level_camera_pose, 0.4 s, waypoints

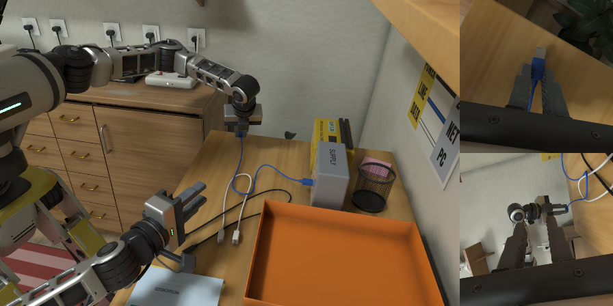R -57 430 504, 57 -2 82, 1 100 1, 26. L 41 512 905, -2 89 45, 100 0 5, 15. Base. Camera 552, 1 55 84, 100 -1 0
R486607376557498582501600501026 L510628476498589545600500505015 B500500500

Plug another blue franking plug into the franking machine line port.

L516615474514589544596499471000
